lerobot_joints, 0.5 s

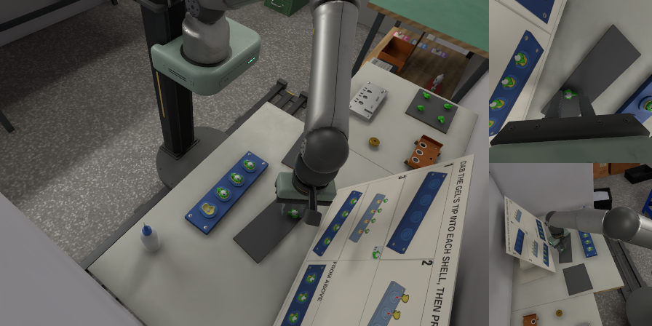R joints 3 53 -46 84 41 61 -3, 554 -306 26, 0 0 -100, -81 -58 0, 29. Torso joints 464. Base. Camera 601 -662 636, -28 52 -81, 80 59 10
{"j1.pos": 2.9, "j2.pos": 53.1, "j3.pos": -45.6, "j4.pos": 83.8, "j5.pos": 41.0, "j6.pos": 60.6, "j7.pos": -3.1, "grip.pos": 26, "t1.pos": 463.7, "forward.pos": 0.0, "left.pos": 0.0, "turn_left.pos": 0.0}

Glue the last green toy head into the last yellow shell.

{"j1.pos": 2.9, "j2.pos": 50.3, "j3.pos": -47.2, "j4.pos": 84.1, "j5.pos": 39.3, "j6.pos": 63.0, "j7.pos": -1.4, "grip.pos": 20, "t1.pos": 463.7, "forward.pos": 0.0, "left.pos": 0.0, "turn_left.pos": 0.0}
